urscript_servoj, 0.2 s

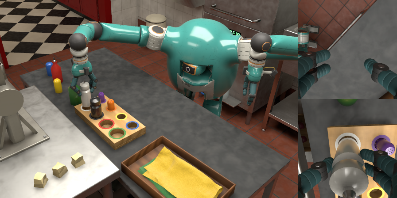R joints 111 88 -64 83 -80 104 53, 541 -414 129, 0 0 -100, -87 50 0, 35, tips 0 -26 145, 12 26 147, -12 27 147. L joints 134 90 -76 112 -64 102 65, 437 268 185, 1 0 -100, 98 17 1, 49, tips 0 34 145, 12 -33 146, -12 -33 146. Torso joints 359. Base. Camera 1552 228 902, -78 -26 -57, -33 95 0
servoj([1.9365, 1.5361, -1.1181, 1.4444, -1.3953, 1.8094, 0.9275]) # right
rq_move(183) # right
set_thumb([0.000, -0.026, 0.145]) # right
set_index([0.012, 0.026, 0.147]) # right
set_middle([-0.012, 0.027, 0.147]) # right
servoj([2.3468, 1.5655, -1.3327, 1.9622, -1.1121, 1.7844, 1.1431]) # left
rq_move(156) # left
set_thumb([0.000, 0.034, 0.145]) # left
set_index([0.012, -0.033, 0.146]) # left
set_middle([-0.012, -0.033, 0.146]) # left
set_torso([0.359])
set_base([0.000, 0.000, 0.0000])

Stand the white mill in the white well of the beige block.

servoj([1.9329, 1.5415, -1.1164, 1.4515, -1.3938, 1.8030, 0.9287]) # right
rq_move(213) # right
set_thumb([0.000, -0.009, 0.139]) # right
set_index([0.012, 0.012, 0.143]) # right
set_middle([-0.012, 0.012, 0.143]) # right
rq_move(155) # left
set_thumb([0.000, 0.033, 0.145]) # left
set_index([0.012, -0.032, 0.146]) # left
set_base([0.000, 0.000, -0.0002])
